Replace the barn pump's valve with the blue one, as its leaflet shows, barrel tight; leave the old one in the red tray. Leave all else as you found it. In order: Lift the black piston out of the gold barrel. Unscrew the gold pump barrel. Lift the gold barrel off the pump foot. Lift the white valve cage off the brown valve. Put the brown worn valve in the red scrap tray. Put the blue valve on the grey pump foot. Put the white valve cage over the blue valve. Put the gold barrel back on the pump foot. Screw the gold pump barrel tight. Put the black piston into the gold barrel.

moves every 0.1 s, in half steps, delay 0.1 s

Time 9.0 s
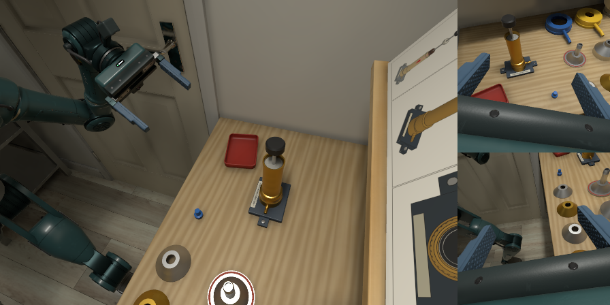C550 R407591229528542587596497471110e326604186 L464581346574544449436522426110e391621393

hold
R500494500 L500494500
R500480500e500482500 L500480500e502480501
R500464500e500464500 L500464500e500464500
R500452500e500454500 L500452500e500454500
R500454500e500454500 L500454500e502454501
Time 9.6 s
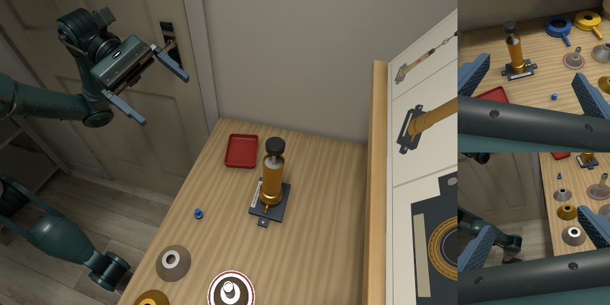C550 R407585230528542587596497471110e327600186 L464575346574544449436522426110e392617393

R500460500e500458500 L500460500e498458499
R500474500e497468500 L500474500e492472497
hold
hold
hold
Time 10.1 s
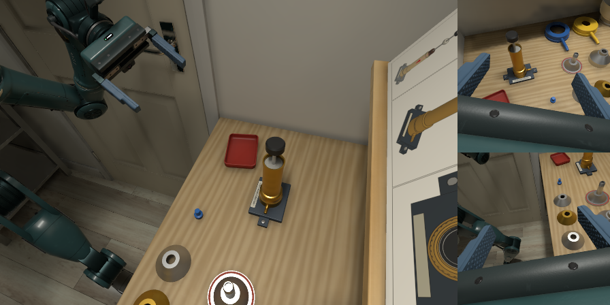C550 R407578230528542587596497471110e326591186 L464568346574544449436522426110e391609393

hold
hold
B503499503
B513494514
B528487529
B542481543
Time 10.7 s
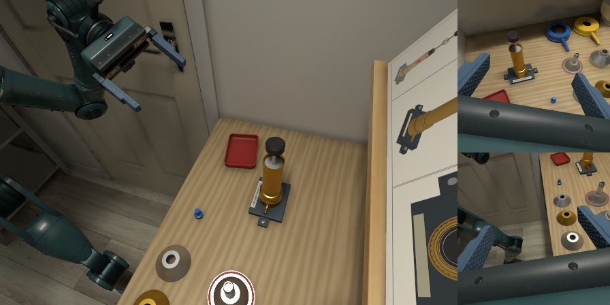C550 R409578229527542587596497472110e329591185 L465568347575544450437522425110e391609392

B550478551
B550479551
B544481545
B532486533
B516493517
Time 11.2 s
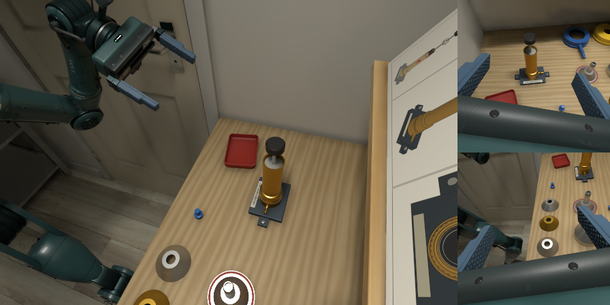C550 R437578223511542590599497489110e364591167 L472568349582544463451522416110e391609381

hold
hold
hold
hold
hold
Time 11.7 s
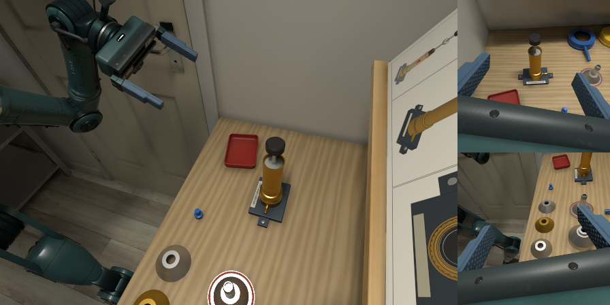C550 R441578224509542590600497492110e371591164 L472568350583544466453522414110e391609380

hold
L520512490496492515460
L544526479494484531460
L561534471492478542460
L565538469491474547460
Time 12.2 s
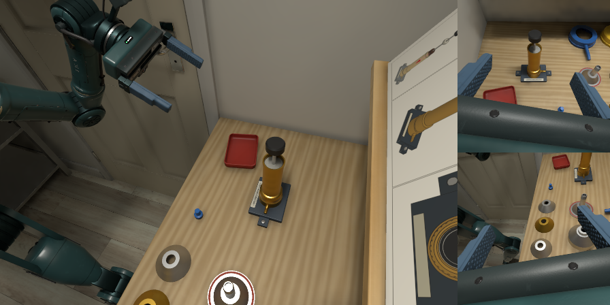C550 R441578223509542590600497492110e371591164 L477571347580552469456515412100e395604383

L565538469493468545467e580410527
L562536473495468542500e580414512
L557534476498466539500e581428495
L554534479497466536500e583454469
L559534477498464534500e588480440
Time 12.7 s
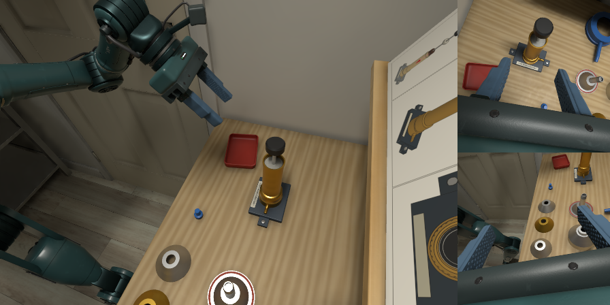C550 R441578223509542590600497491110e371591164 L493580340560578485479497402058e416583388

L562534470502462537500e592482422
L559532470504464534500e583472423
L548524474505470527500e562472437
L531516483505478517500e540478455
L515508491502488507500e519488479
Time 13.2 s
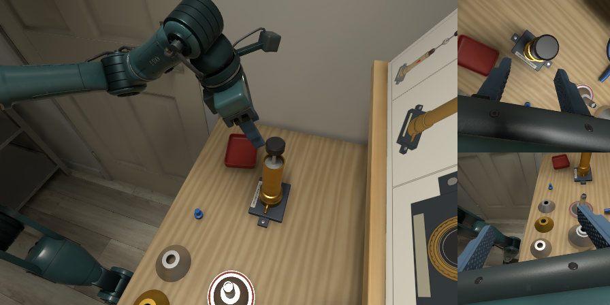C550 R441578223509542590600497492110e371591164 L507589333536593503511498401058e437576372

hold
hold
hold
L519512495e505496494
L536526493e511490489
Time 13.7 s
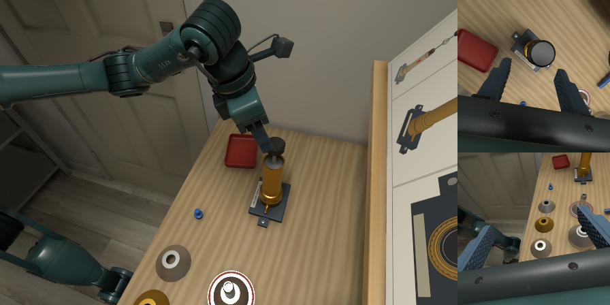C550 R441578223509542590600497492110e371591164 L509590332533594505517500401058e439575369

L538544494e507498491
L528554499
L519550502
L510534503
L506516502
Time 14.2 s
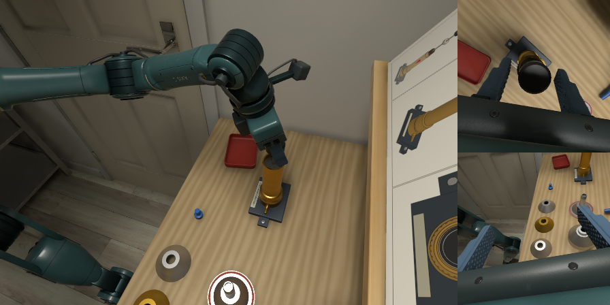C550 R441578223509542590600497492110e371591164 L517600331533594505517500401058e440576367

hold
hold
hold
L500500500500500500468
hold
hold
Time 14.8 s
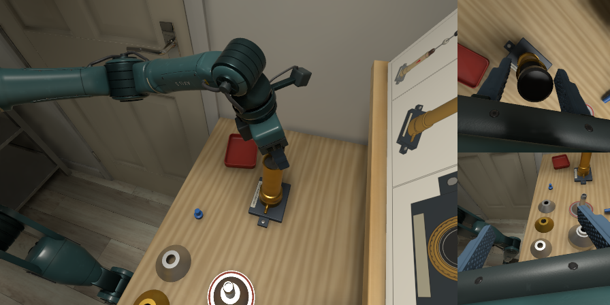C550 R441578223509542590600497492110e371591164 L518602332533594505517500401056e440576367

hold
hold
hold
L500486500
L500458500
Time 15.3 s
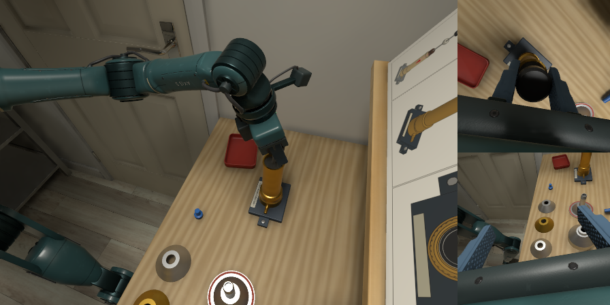C550 R441578223509542590600497492110e371591164 L518602332533594505517500401037e440576367

L500432500
L498422499
L498420499
L498422499e515452494
L489434489500504500500e510454500
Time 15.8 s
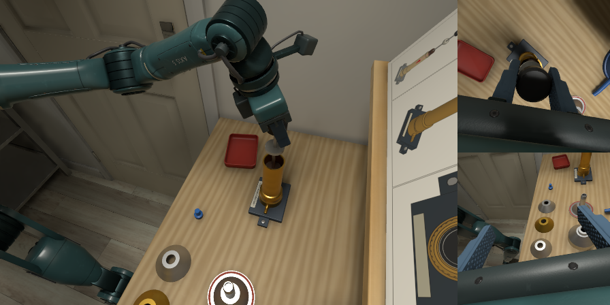C550 R441578223509542590600497492110e371591164 L517587332533594505517500401037e443570365

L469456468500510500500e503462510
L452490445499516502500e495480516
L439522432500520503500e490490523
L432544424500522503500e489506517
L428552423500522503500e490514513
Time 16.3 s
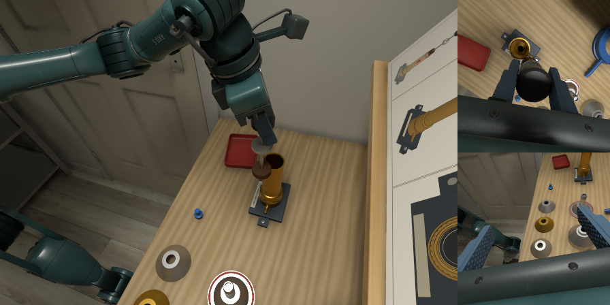C550 R441578223509542590600497492110e371591164 L509579322533594502507500400037e443562368

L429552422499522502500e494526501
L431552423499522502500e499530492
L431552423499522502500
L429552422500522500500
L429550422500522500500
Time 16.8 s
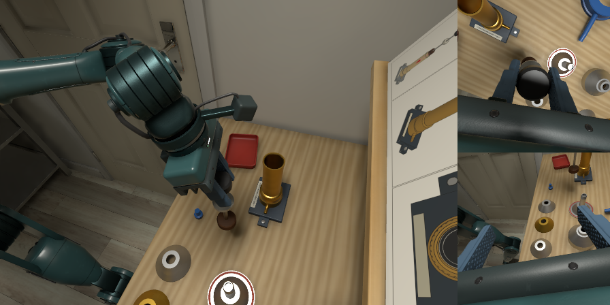C550 R441578223509542590600497492110e371591164 L491592302532595496487500401037e442568367

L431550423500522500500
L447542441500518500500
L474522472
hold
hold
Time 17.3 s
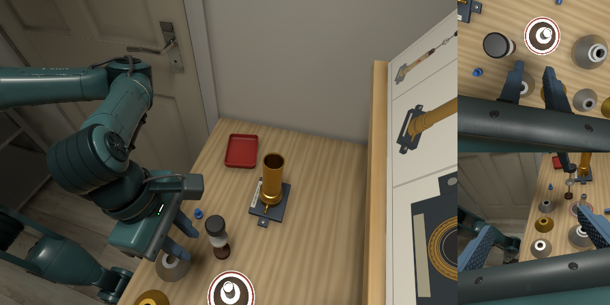C550 R441578223509542590600497492110e371591164 L476603286532594491471501404026e443574361

L503470505503510500534
L512446514510524500500
L528456532519556502500
L543486549528586504500
L551504558530602503500
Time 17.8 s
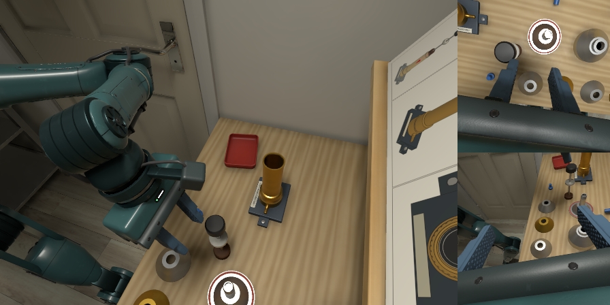C550 R441578223509542590600497492110e371591164 L479596289529595492453507412046e444569362

L553508559530606503500
L551508561529606502500
L551508561528608504500
L551508561523608506500
L553508559521608506500
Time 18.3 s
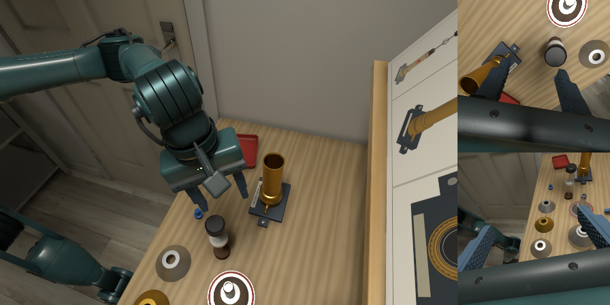C550 R441578223509542590600497492110e371591164 L492597305519598495402518489060e442564369

L551508561518610506500
L548508558518610506500
L550508557515608507500
L550510557512606507500
L548514555508604509500
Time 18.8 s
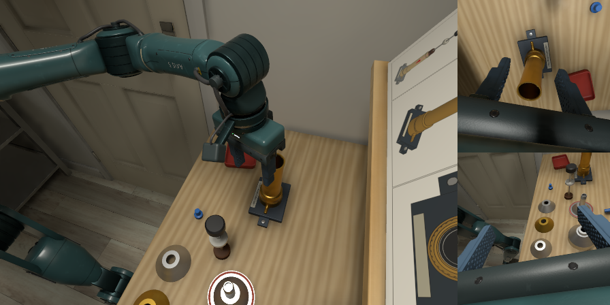C550 R441578223509542590600497492110e371591164 L505599320508600498436507577060e443561367

L546522554508600509500e517478472
L533550539505574507500
L518578519502538501500
L505582504
L502558501
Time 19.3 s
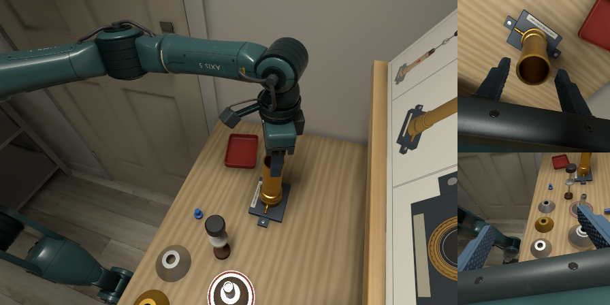C550 R441578223509542590600497492110e371591164 L515610331500600500501500600060e446560362

L500528500
hold
L500502500500500500500
hold
L501500498500500500475
hold
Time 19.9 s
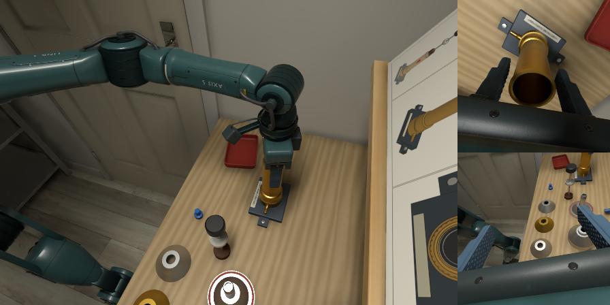C550 R441578223509542590600497492110e371591164 L515618332500600500502500600060e446563362

L500498500
hold
hold
L499500502500500500500
L499500502500498500500
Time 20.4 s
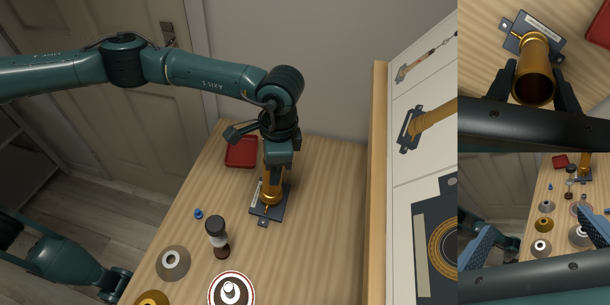C550 R441578223509542590600497492110e371591164 L515618331500600500502500600046e446563362

L499500502500462500500
L499500502500418500500
L499500502499390502500
L499500502499382502500
L499500502499382502500
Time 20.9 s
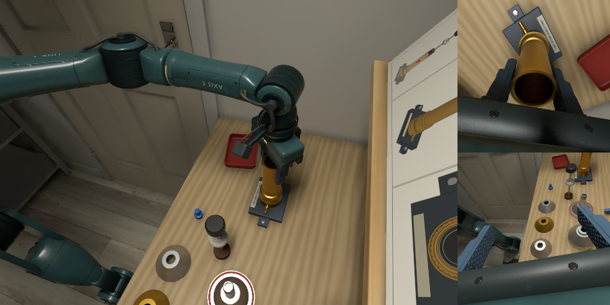C550 R441578223509542590600497492110e371591164 L515618331500600500447500585046e446563362

L500500500499384502500
L500500500499384502500
L500500500500384500500
L500500500500384500500
L500500500500384500500
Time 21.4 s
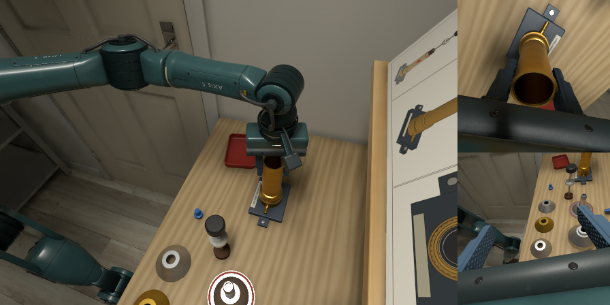C550 R441578223509542590600497492110e371591164 L515618331500600500400500497046e446564361

L500500500499384502500
L500500500499384502500
L500500500499382502500
L502500501499384502500
L502500501499384502500
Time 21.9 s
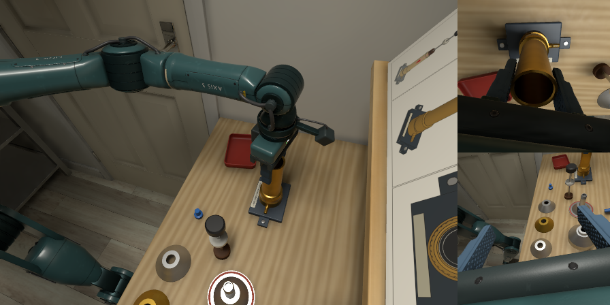C550 R441578223509542590600497492110e371591164 L515618331500600500452500412046e446565361

L502500501499384502500
L502500501499384502500
L502500501497384500500
L502500501497384500500
L502500501498384499500
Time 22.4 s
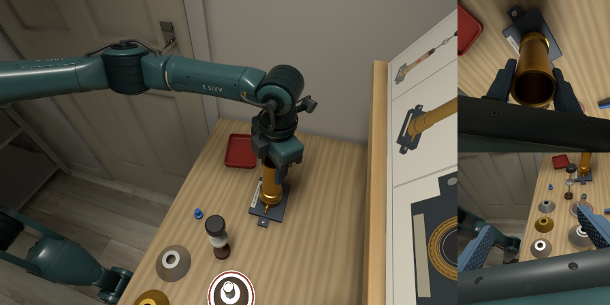C550 R441578223509542590600497492110e371591164 L515618331500600501551500414046e446566361

L502502501498382499500
L502502501498384499500
L500502503498384499500
L500502503498386499500
L500502503500422500500
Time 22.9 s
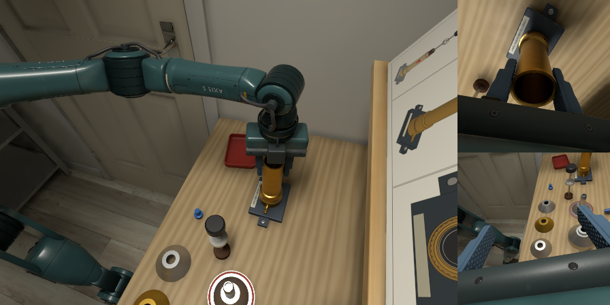C550 R441578223509542590600497492110e371591164 L515617331500600500600500501046e446568360

L500502503500466500500
hold
hold
L500502503500500500510
hold
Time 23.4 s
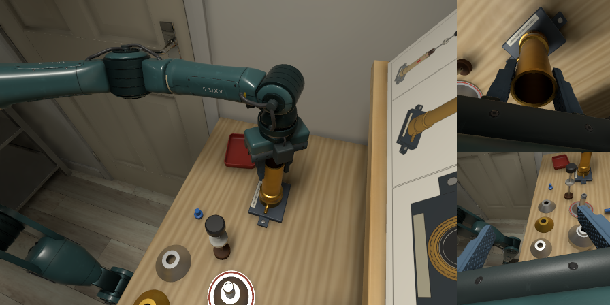C550 R441578223509542590600497492110e371591164 L515617331500600500597500526046e446568360

hold
hold
L498500499500504500500
L500500500500538500500
L500500500500582500500
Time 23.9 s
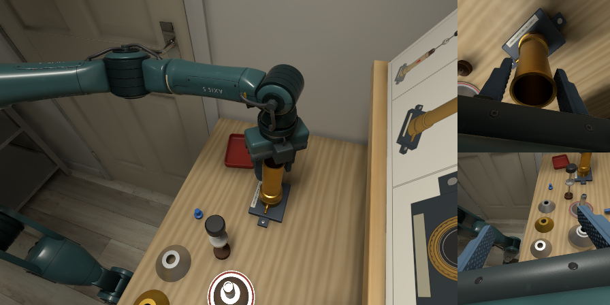C550 R441578223509542590600497492110e371591164 L515618331500600500597500523056e446568360

L500498500500608500500
L500500500500614500500
L500500500498616499500
L500500500498616499500
L501498498500616500500
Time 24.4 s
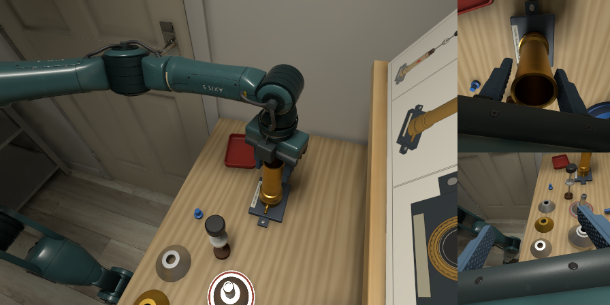C550 R441578223509542590600497492110e371591164 L515618332500600500574500433056e446567361

L501500498501616498500
L500500500501616498500
L499500502500616500500
L500500500500618500500
L501500498500616500500
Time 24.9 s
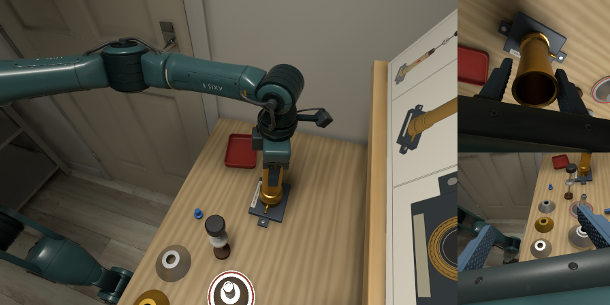C550 R441578223509542590600497492110e371591164 L515618331500600500479500402056e446565361

L500500500500616500500
L500500500498616499500
L500500500498614499500
L500500500500614500500
L500500500501616498500
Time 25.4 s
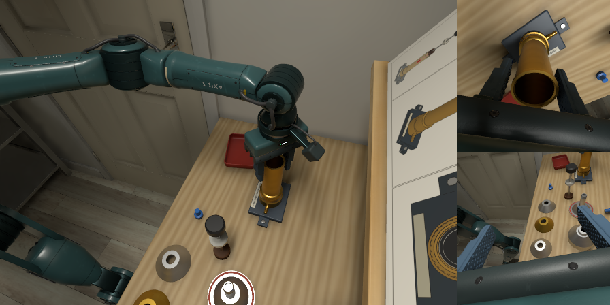C550 R441578223509542590600497492110e371591164 L515618331500600500405500468056e446564361

L500500500501616498500
L500500500500616500500
L500500500500616500500
L500500500500614500500
L500500500500612500500
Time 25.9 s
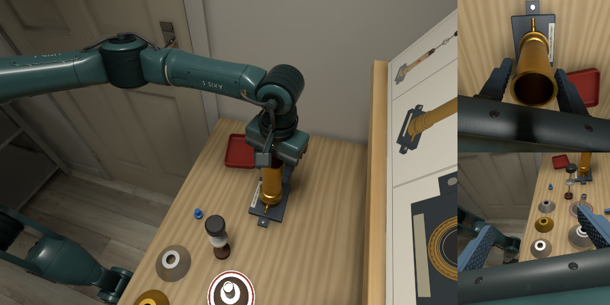C550 R441578223509542590600497492110e371591164 L515618331500600500425500566056e446563362

L500500500500578500500
L500500500500536500500
hold
hold
L500500500500498500479
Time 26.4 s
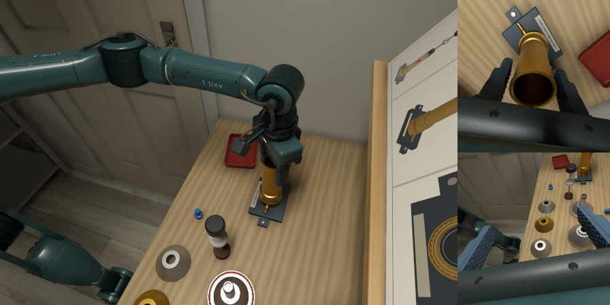C550 R441578223509542590600497492110e371591164 L515618331500600500462500592056e446563362

hold
hold
hold
L500500500500496500500
L500500500500462500500
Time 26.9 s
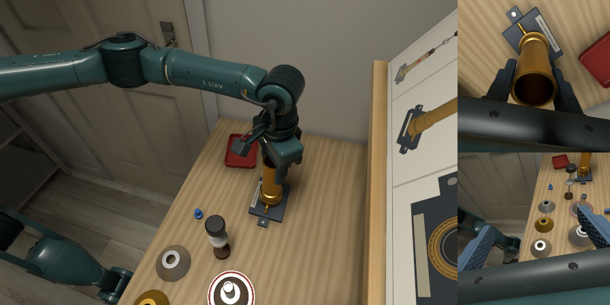C550 R441578223509542590600497492110e371591164 L515618331500600500461500592046e446563361

L500500500500420500500
L499500502500392500500
L499500502500384500500
L500500500500384500500
L500500500500384500500
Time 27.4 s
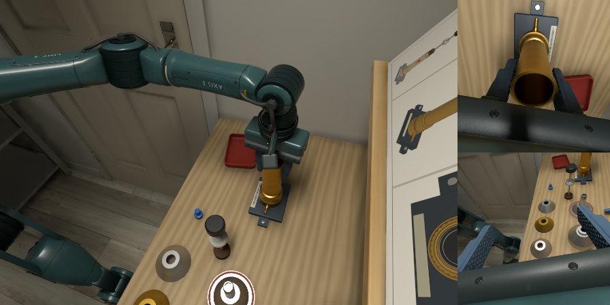C550 R441578223509542590600497492110e371591164 L515618331500600500407500537046e446563362

L500500500499384502500
L500500500499386502500
L500500500499384502500
L500500500499384502500
L500500500499384502500
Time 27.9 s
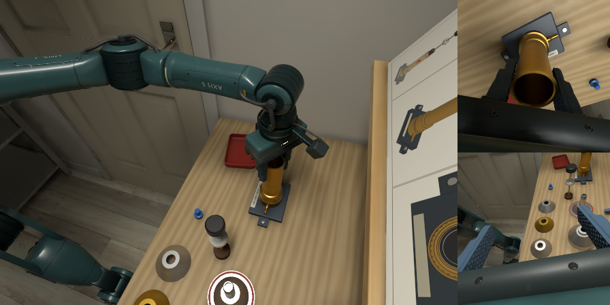C550 R441578223509542590600497492110e371591164 L515618331500600500421500439045e446564361

L500500500499384502500
L502502501499384502500
L502502501499384502500
L502502501499384502500
L502502501499384502500
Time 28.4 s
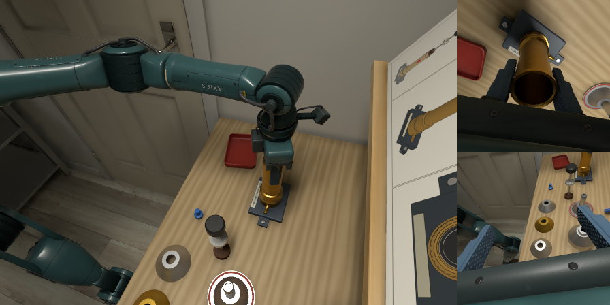C550 R441578223509542590600497492110e371591164 L515618331500600501513501401045e446566361

L502502501497384500500
L502502501497384500500
L502502501497384500500
L502502501498384499500
L500502503500384500500
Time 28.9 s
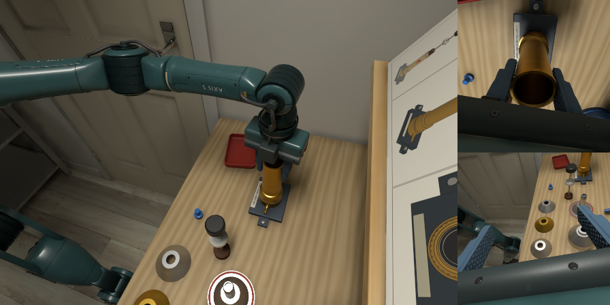C550 R441578223509542590600497492110e371591164 L515617331500600500592500460045e446567360

L500502503500386500500
L500502503500420500500
hold
L500502503500494500500
hold
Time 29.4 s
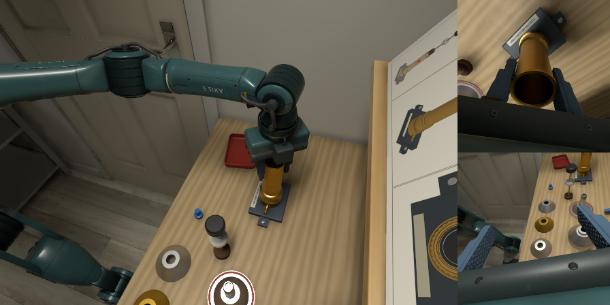C550 R441578223509542590600497492110e371591164 L515617331500600500597500525045e446568360

L500502503500500500510
hold
hold
hold
L500500500498504499500
L500500500498538499500
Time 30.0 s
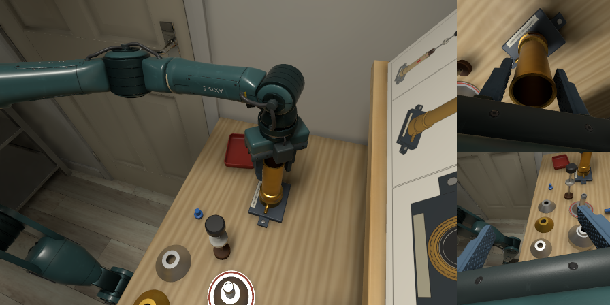C550 R441578223509542590600497492110e371591164 L515618331500600500597500526055e446568360

L500500500500582500500
L500500497500608500500
L501500498500614500500
L500500500501614498500
L500500500501616498500
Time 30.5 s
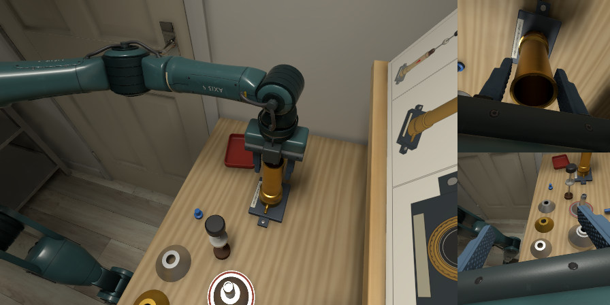C550 R441578223509542590600497492110e371591164 L515618331500600500591500459055e446567360

L500500500500616500500
L500500500500616500500
L500500500500616500500
L500500500500616500500
L500498500498616499500
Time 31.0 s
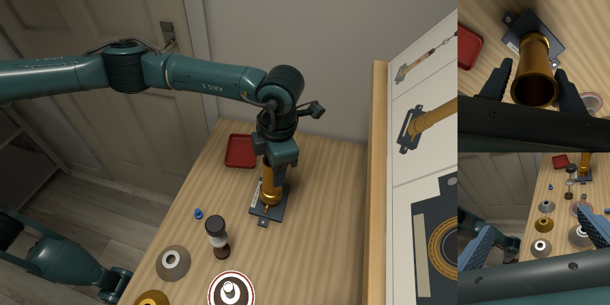C550 R441578223509542590600497492110e371591164 L515618331500600500510500401055e446565361

L500500500498616499500
L500500500501616498500
L501500498501616498500
L500500500500616500500
L499500502500614500500
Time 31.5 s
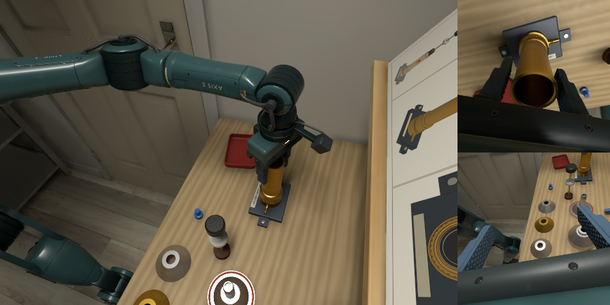C550 R441578223509542590600497492110e371591164 L515618331500600500419500441055e446564361

L500500500500616500500
L500500500500616500500
L500500500500616500500
L500500500500616500500
L500500500500616500500
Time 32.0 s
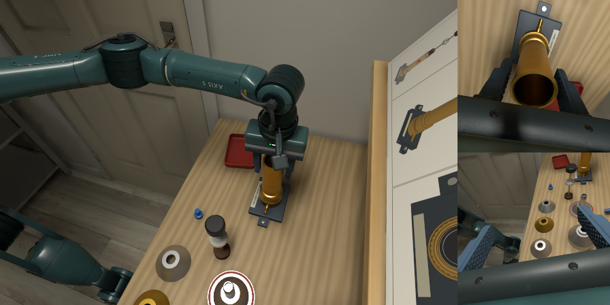C550 R441578223509542590600497492110e371591164 L515618331500600500408500539055e446563361

L500500500500616500500
L500500500498616499500
L500500500498612499500
L500500500501578498500
L500500500501534498500
